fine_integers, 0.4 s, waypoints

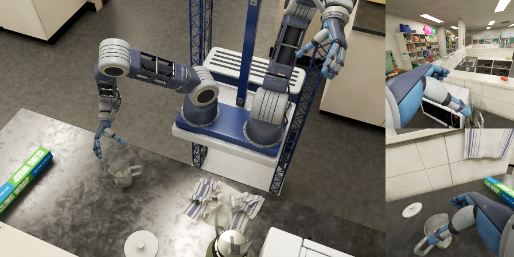R 495 -391 1068, 41 74 -52, 86 -51 -5, 81, tips 13 -10 103, 18 89 104, 3 90 105, -11 90 102. L 395 228 1638, 67 -41 -62, -67 -70 -25, 81, tips 13 10 103, 18 -89 104, 3 -89 105, -11 -90 102. Camera 1108 218 2234, -56 -24 -79, -38 92 -1
49520,-39076,106785,-20748,-11319,-11175,8060,1253,-1037,10329,1774,8900,10427,332,8963,10528,-1054,8991,10217,39501,22804,163849,24797,-11628,13198,8060,1259,1026,10333,1776,-8897,10428,337,-8946,10527,-1057,-9014,10208

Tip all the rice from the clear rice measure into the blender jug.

48619,-39127,104074,-20728,-10949,-12453,8060,1251,-1032,10330,1776,8896,10428,329,8961,10529,-1056,8988,10219,39498,22781,163855,24797,-11623,13214,8060,1259,1026,10333,1776,-8897,10428,337,-8946,10527,-1057,-9014,10208
